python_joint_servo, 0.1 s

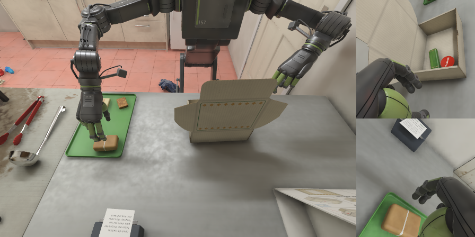R joints 77 62 -78 78 73 -53 19, 597 -413 99, 0 0 -100, 100 1 0, 70, tips 15 4 125, 24 89 125, 7 89 125, -10 40 66, -22 39 59. L joints 64 63 -51 113 90 -70 -11, 454 215 174, 3 -1 -100, -57 82 -2, 36, tips 15 -21 125, 24 -72 125, 6 -72 125, -10 -40 66, -21 -39 59. Torso joints 379. Base. Camera 952 -154 588, -63 0 -77, -1 100 1
right.servo_j([1.337, 1.081, -1.362, 1.367, 1.266, -0.924, 0.331])
right.gripper.move(0.070)
right.move_thumb(0.015, 0.004, 0.125)
right.move_index(0.024, 0.089, 0.125)
right.move_middle(0.007, 0.089, 0.125)
right.move_ring(-0.010, 0.040, 0.066)
right.move_little(-0.022, 0.039, 0.059)
left.servo_j([1.112, 1.097, -0.894, 1.967, 1.579, -1.223, -0.193])
left.gripper.move(0.036)
left.move_thumb(0.015, -0.021, 0.125)
left.move_index(0.024, -0.072, 0.125)
left.move_middle(0.006, -0.072, 0.125)
left.move_ring(-0.010, -0.040, 0.066)
left.move_little(-0.021, -0.039, 0.059)
torso.move(0.379)
base.move(0.000, 0.000, 0.000)

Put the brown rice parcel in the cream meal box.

right.servo_j([1.305, 1.056, -1.408, 1.266, 1.305, -0.825, 0.262])
right.move_thumb(0.015, 0.004, 0.124)
right.move_index(0.024, 0.090, 0.125)
right.move_little(-0.021, 0.040, 0.059)
left.servo_j([1.112, 1.098, -0.894, 1.968, 1.580, -1.224, -0.193])
left.gripper.move(0.035)
left.move_thumb(0.015, -0.022, 0.125)
